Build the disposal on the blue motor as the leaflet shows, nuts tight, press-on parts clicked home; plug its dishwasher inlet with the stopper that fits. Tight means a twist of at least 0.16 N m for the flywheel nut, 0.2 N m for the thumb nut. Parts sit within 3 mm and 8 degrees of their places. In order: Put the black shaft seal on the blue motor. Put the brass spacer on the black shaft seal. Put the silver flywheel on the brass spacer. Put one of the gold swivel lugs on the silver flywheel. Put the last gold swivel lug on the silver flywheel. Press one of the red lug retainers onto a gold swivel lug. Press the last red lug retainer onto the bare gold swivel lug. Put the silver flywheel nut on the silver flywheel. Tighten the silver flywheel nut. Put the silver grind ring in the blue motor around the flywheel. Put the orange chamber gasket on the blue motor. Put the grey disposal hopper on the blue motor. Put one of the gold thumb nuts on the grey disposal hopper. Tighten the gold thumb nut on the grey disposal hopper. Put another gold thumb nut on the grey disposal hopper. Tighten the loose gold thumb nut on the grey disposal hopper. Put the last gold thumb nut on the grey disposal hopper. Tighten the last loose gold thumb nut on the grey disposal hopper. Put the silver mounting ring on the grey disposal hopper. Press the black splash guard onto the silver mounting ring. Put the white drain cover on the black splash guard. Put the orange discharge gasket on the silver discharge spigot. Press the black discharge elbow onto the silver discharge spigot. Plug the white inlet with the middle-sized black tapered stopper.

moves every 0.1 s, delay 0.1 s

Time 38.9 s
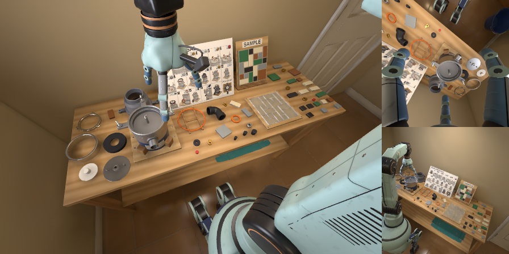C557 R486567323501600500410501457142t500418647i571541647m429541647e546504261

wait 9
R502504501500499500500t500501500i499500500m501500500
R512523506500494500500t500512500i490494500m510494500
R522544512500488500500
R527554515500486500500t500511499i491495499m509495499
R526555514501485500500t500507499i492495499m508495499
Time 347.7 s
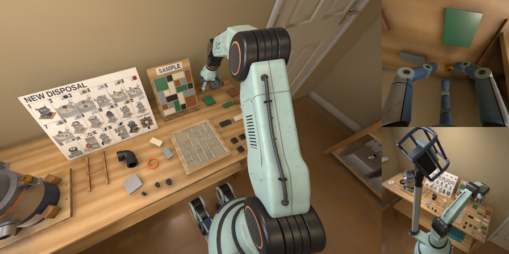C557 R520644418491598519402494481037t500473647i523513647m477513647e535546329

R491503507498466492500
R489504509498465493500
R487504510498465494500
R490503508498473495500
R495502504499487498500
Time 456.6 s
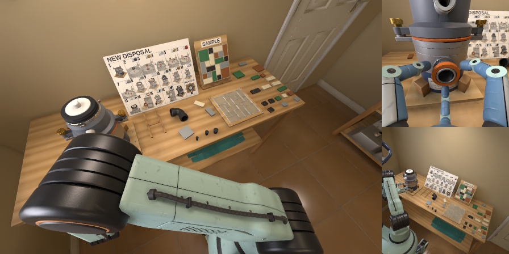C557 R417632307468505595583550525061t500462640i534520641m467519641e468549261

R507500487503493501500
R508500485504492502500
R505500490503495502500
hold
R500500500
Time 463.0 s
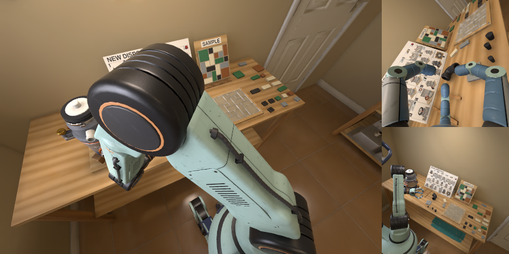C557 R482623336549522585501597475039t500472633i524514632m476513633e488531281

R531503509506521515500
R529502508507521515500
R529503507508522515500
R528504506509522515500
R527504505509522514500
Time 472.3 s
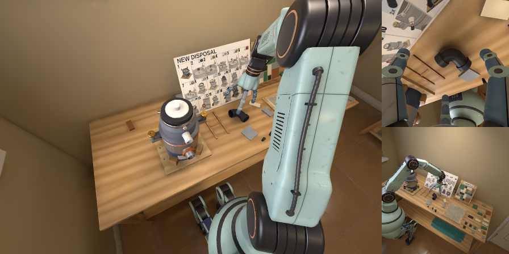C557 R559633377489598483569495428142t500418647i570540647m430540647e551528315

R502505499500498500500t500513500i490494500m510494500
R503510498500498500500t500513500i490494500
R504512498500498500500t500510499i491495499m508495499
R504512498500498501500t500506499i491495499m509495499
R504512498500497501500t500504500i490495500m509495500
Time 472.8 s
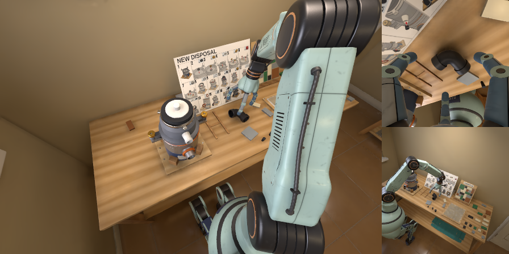C557 R561638376489598483571495430119t500433647i558533647m441534647e551529316

R504514498t500505500i490494500m510495500
R502521499501499500500t500506500i489494500m510494500
R501527499t500508500i490494500m510494500
R500526500500499499500t500508500i496497500m504498500
R500520500t500508500i497498500m504498500
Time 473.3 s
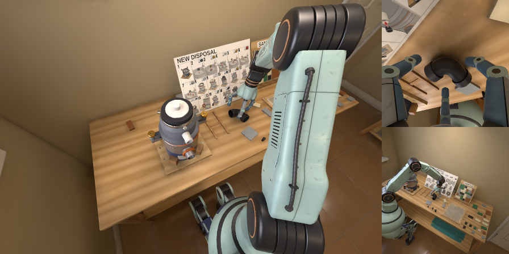C557 R562648375489598483573496432090t500442647i543525647m455526647e553533320

R500510500t500508500i498499500m503498500
Rt500499500i496498500m504498500
Rt500509499i484491497m517490497
Rt500503500i496498500m504498500
Rt500514499i488493498m512493498
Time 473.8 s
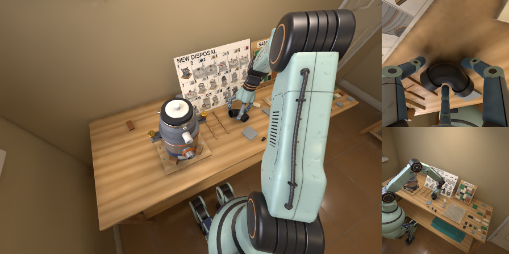C557 R562652375490598483574496432069t500451646i534520646m465520646e553536322

Rt500505500i498499501m503498501
Rt500505500i497498501
Rt500504500i498499501m503498501
Ri497498500m504498500
Rt500504500i496498500m504498500
Rt500504500i496498500m504498500
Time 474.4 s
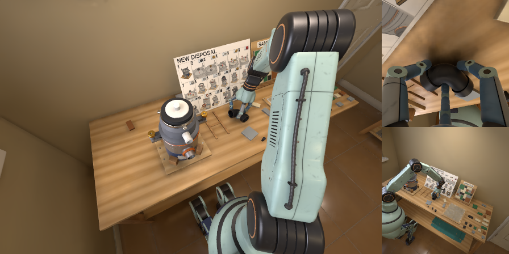C557 R562652375490598483574496432054t500462646i529517646m472516646e553535322

Rt500504500i501500500m500501500
Rt500504500i501501500
Rt500504499i493496498m507496498
Rt500511497i482490493m518489493
Rt500518493i473485487m527483486
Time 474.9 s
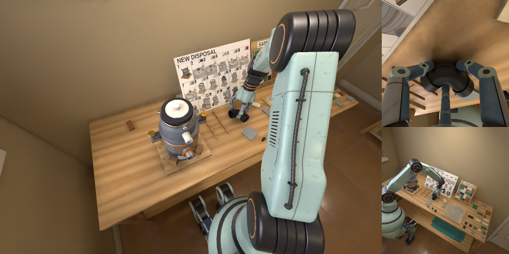C557 R562652375490598483574496432049t500466646i528516647m473516647e553535322

Rt500520492i473486486m527485485
Rm526487487
Rt500519493i474488487
Rm525487487
hold
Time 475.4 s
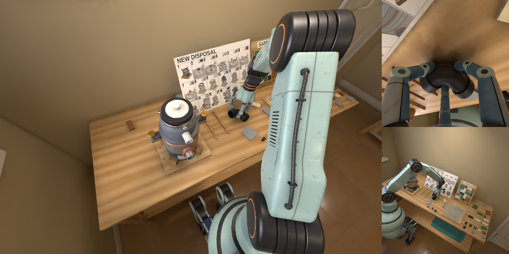C557 R562652375490598483574496432043t500468645i526513645m476513645e553535322

hold
R500493500
R500485500
R500481499
R499481497499498500500
R496480490498494501500
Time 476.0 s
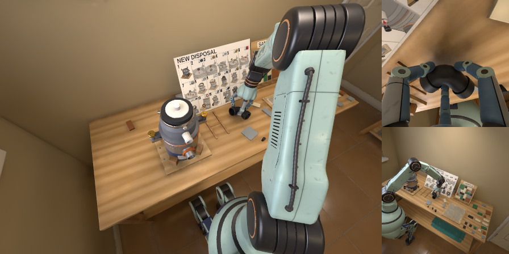C557 R562646375490598483574496433043t500468645i526513645m476513645e552533320

R493478482497489501500
R489475471495483501500i473489487
R486473463493479502500
R484473458491476503500
R484473456490474503500
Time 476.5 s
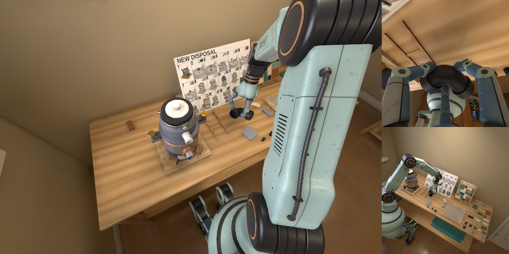C557 R557633361494596472590493457043t500469645i525514645m476513645e548524310

R484472455490473504500
R484472454489472505500
R485473454488471505500
R486474455487471505500
R487474456486471505500
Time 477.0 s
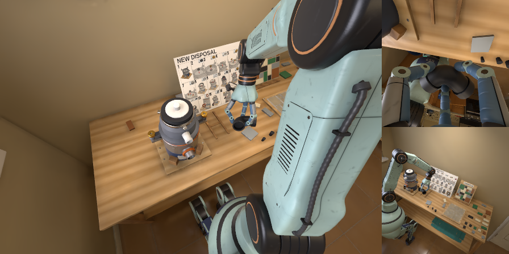C557 R549618336506589455600497508042t500469645i525514645m476513645e542514295

R488475457486471505500
R489478460486472506500
R490479462485472506500
R491481464485472506500
R491482465485473506500
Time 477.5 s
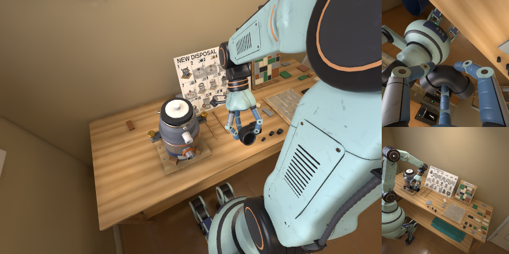C557 R544606313526577442581515556042t500469645i525514645m476513645e539509280

R492484468484474505500
R492485470484474505500
R493487473483474505500i473490487m525487487
R493489474483475504500
R493492477483476504500
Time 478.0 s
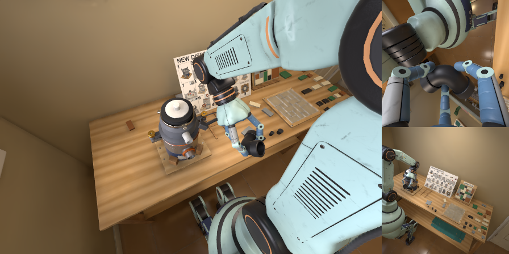C557 R541597297549564440544541580042t500469645i525514645m476513645e539506271

R493493479483477504500
R494495481483478503500
R493497483483478502500
R492499485482478501500
R492501487482478501500
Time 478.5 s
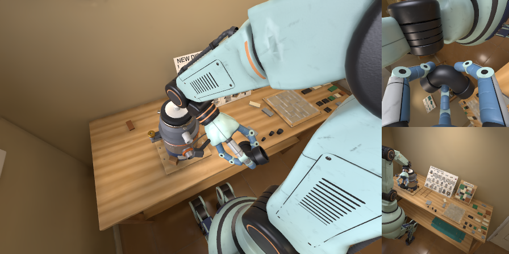C557 R538594287571549449506567574042t500469645i525514645m476513645e538506271

R492503488482479500500
R492505490483480500500
R491508492483480499500m526488487
R490510493483480498500
R488512495484481497500
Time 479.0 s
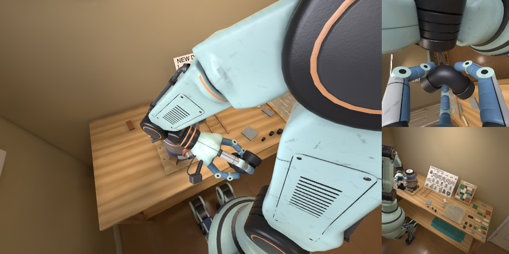C557 R534596282589534468483588545042t500470645i525514645m476514645e529509275

R487514496484481497500
R487517497484481496500
R486520498484481496500
R484522499485482495500
R483524500486482494500
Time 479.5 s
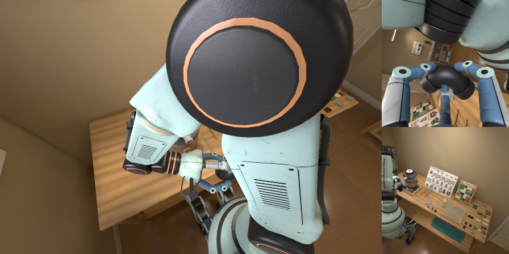C557 R526605281598520495480598509042t500470645i525514645m476514645e510516279

R482526501486482493500t500516494i473490488
R481528502487482493500
R480530502487482492500
R479531501488482492500
R478532501489483492500
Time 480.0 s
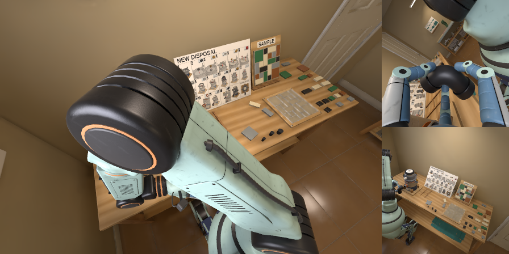C557 R516619283597507525498598480042t500470645i525514645m476514645e486532276

R478532503490484491500
R480524511493488493500
R483515517496493496500
R490506513498497498500
hold
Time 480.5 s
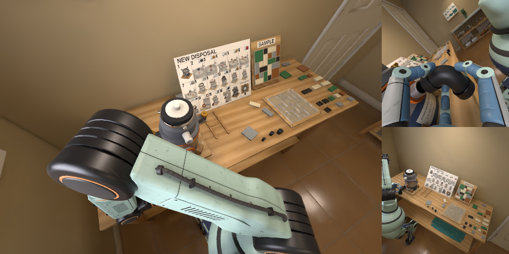C557 R505632288590500544516594468042t500470645i525514645m476514645e470548271

hold
hold
R501501503505499498500i473491488
R501502506510500496500
R499502507508500497500
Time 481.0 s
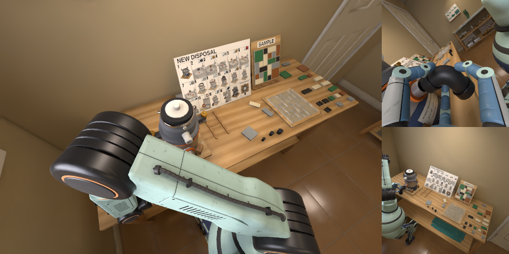C557 R504632290589496545518595473042t500470645i525515645m476514645e469550272

R498501507503500499500
R499500504
hold
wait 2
R499500502
R497500504
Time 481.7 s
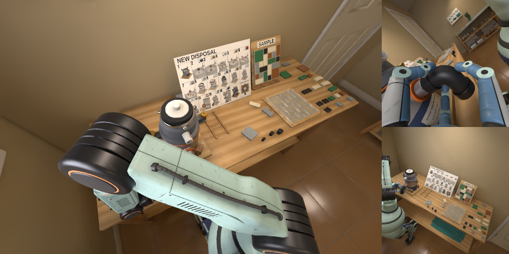C557 R504632292589492544520595478042t500470645i524515645m475514646e468554274

R497500505
R498500505
R498499505
R497500506
R497500506
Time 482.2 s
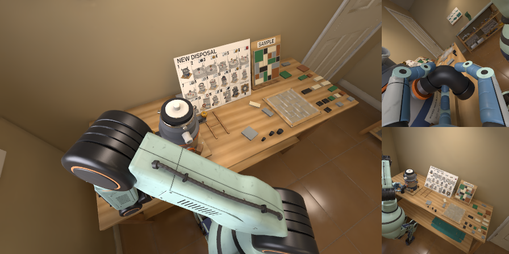C557 R503632294589492544520596478042t500470645i524515645m475514646e468554275

R498500505
R498500505t499515494m527489487
R497500505
R497500505
R498500505
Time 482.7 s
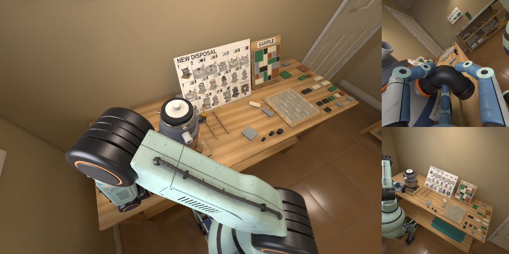C557 R501632297589492544520595478042t500470645i525515646m476514646e468554277

R498500505
R498501504499500500500
hold
hold
R499500501500500500500
hold
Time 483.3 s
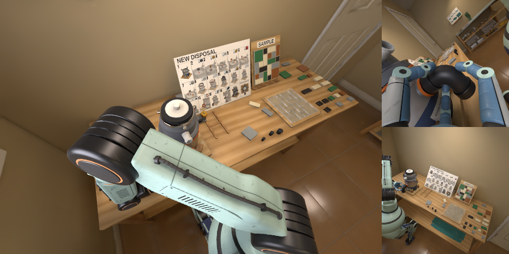C557 R501632298590492544519596478042t500471645i526516646m477515645e469554278

Rt499514495i471490487
hold
R500500500500500500500
hold
hold
hold
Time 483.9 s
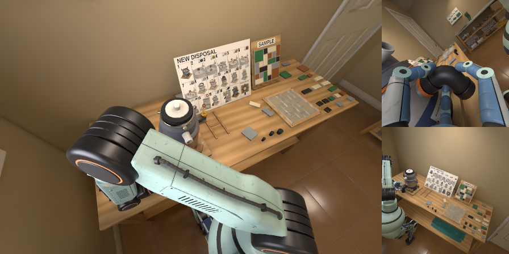C557 R501632297590492544519596478042t500471645i525515646m476515646e469554277

R500500500
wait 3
Rt499511496i478491490m522490491
R499501502t500504498i491497497m509496497
R498501504499500499500t500499500i501500500m499500500
R498501504t500497500i502502500m497501500
Rt500496500i502502500m495502500
Rt500486501i511507500m484508501
Rt500483501i512507500m481508501
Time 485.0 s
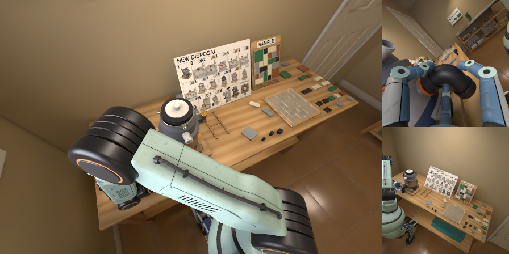C557 R501632298590491544520595477048t500467645i530517647m476516645e469555278

R500500501t500490501m484507500
Rt500498501i504502500m491504500
Ri500499500
Ri499499500
R495502499
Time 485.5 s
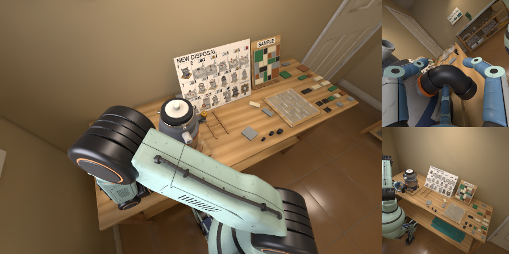C557 R501632298589492544520595477075t500455647i540523647m461523647e469554278

R491502498m496501499
R484503494
R476503491
R468503489m491500499
R469503489m491499500
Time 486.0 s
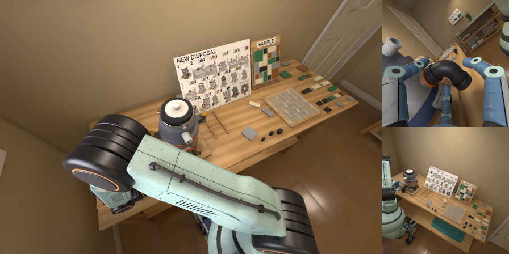C557 R494632295589491544521595477074t500455647i540523647m463525646e467556275

R480502492m491498500
Rm494498500
Rm503499500
Rm505500501
R500499500500501501500t500505500i496498500
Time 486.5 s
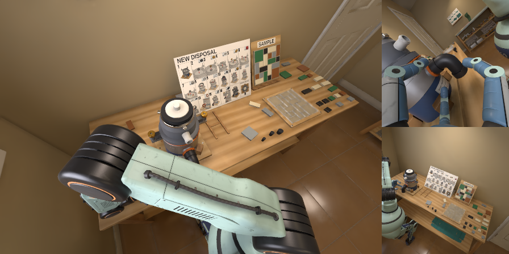C557 R487633292590491544520595477077t500455647i540523647m457523646e465559272

R499489500503505508500t500512500i490494500m511495500
R499477500506509517500t500513500i490494500m511494500
R498470499507512521500t500513500i489494500m511494500
R497469499507514521500t500506500i489494500m511494500
R495469500508515521500t500506500i495497500m510495500
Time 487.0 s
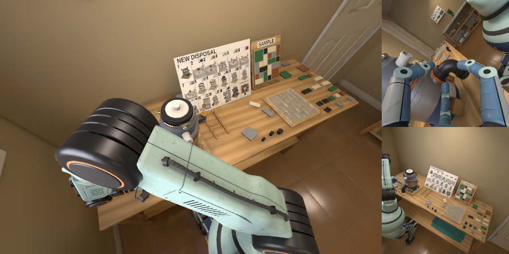C557 R487624291595512530493599484049t500470647i529516647m470517647e472546274

R493468500509516521500t500504500i495497500m505497500
R491466501509518521500t500503499i497499499m502499499
R490465502509518521500t500508497i490494496m508495496
R488465503509518521500t500501500i499499500m502499500
R486464504509519521500
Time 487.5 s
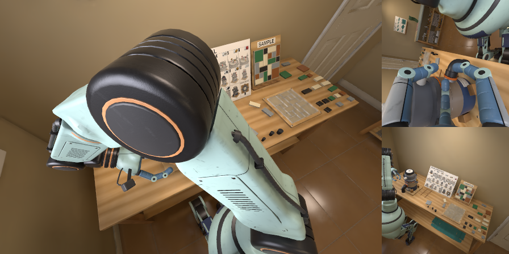C557 R482607291588547506453588509029t500478645i519511645m480512645e492526277

R485463507509520521500
R486463509509520522500
R487463511509520522500t500499500
R489463513509520522500
R491463517510520523500
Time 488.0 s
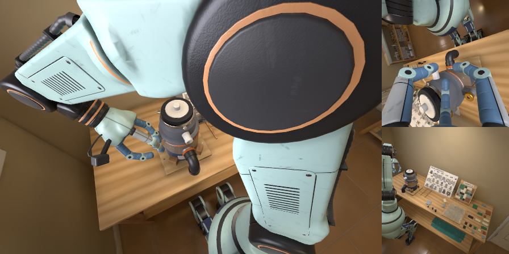C557 R474588295560579488432558544034t500475647i522512647m479512647e513514276

R496466519510519522500
R502467520510518523500
R508469520511517523500
R517473518512516523500
R521476516512514522500
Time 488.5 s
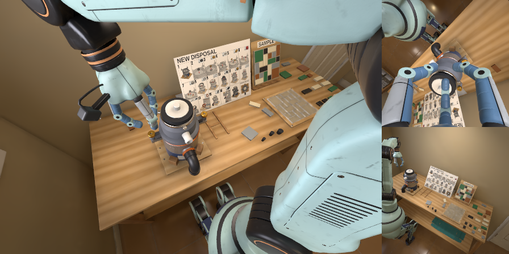C557 R473571305517598492436517575034t500475647i522512647m479512647e536506270

R516485509508508514500
R506494503503503505500
hold
hold
hold
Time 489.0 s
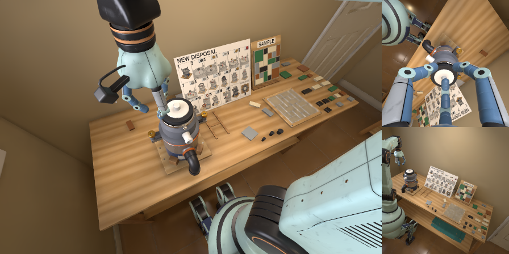C557 R478566309500600500443500582034t500475647i522512647m479512647e551504261

B500499500
B500496500
B499493500
B498491500
R501500500 B498488500
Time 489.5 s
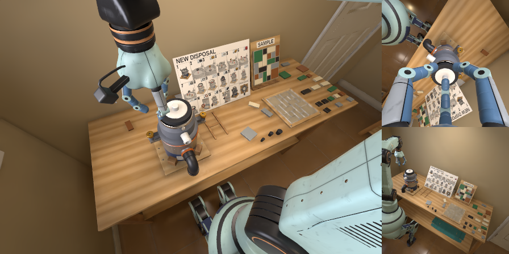C557 R478566309500600500443500582034t500475647i522512647m479512647e550504261

B498485500
B498482500
B497480500
B497478500
B496475500
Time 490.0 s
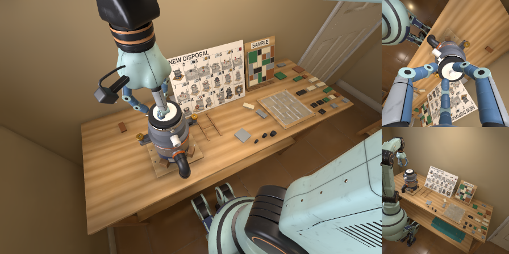C557 R478566309500600500443500582034t500475647i522512647m479512647e549504261

B496473500
B496471500
B495469500
B495467500
B495466500
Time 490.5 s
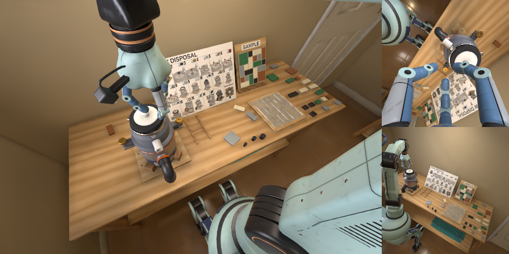C557 R478566309500600500443500582034t500475647i522512647m479512647e549504260

B495465500
B495463500
B495462500
B494461501
B494461501
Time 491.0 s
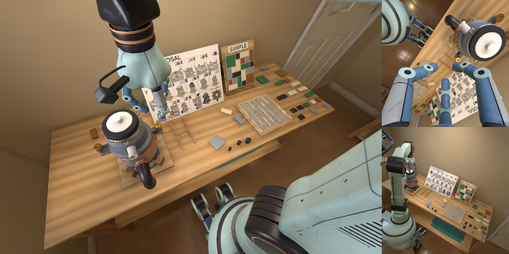C557 R478566309500600500443500582034t500475647i522512647m479512647e548504260

B494461500
B494460500
B494460500
B494459500
B494460500
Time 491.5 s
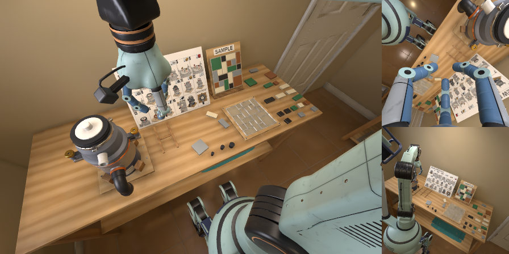C557 R478566309500600500443500582034t500475647i522512647m479512647e548504260

B494461500
B495462500
B495463500
B495465500
B495466500
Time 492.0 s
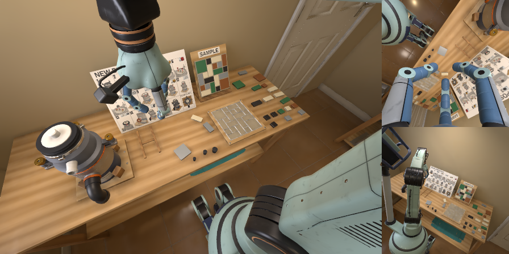C557 R478566309500600500443500582034t500475647i522512647m479512647e548504260

B495466500
B495468500
B495470500
B496473500
B497475500
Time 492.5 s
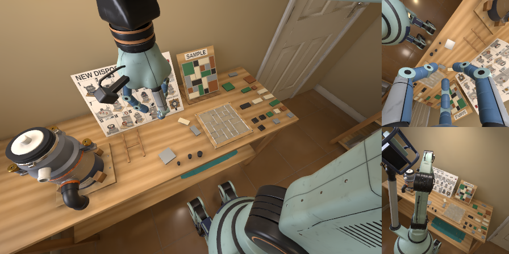C557 R478566309500600500443500582034t500475647i522512647m479512647e549504261

B497476500
B497478500
B497481500
B497484500
B498486501
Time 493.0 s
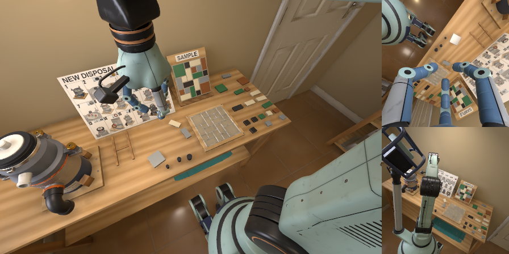C557 R478566309500600500443500582034t500475647i522512647m479512647e549504261

B499489501
B499492500
B499495499
hold
hold
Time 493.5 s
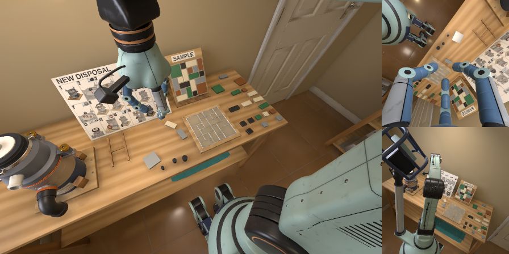C557 R478566309500600500443500582034t500475647i522512647m479512647e550504261

hold
R500525500
R501549500
R502559501
R502558501
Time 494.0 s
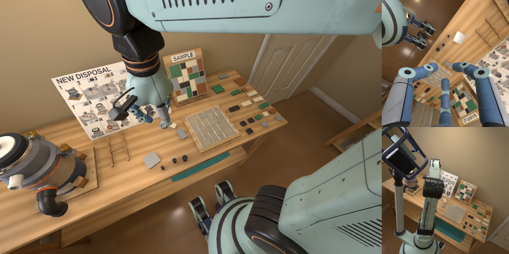C557 R478580309500600500443500582034t500475647i522512647m479512647e550504261

R502557500
R501558500
R501558501
R502558501
R502557500
